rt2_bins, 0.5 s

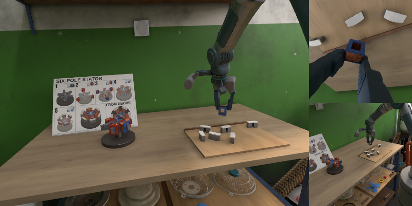R 646 -148 110, 28 -20 -94, 60 80 1, 32. Base. Camera -37 245 344, 96 -12 -27, -14 -99 -5

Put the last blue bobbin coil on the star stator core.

0 125 173 132 128 133 178 255 128 128 128
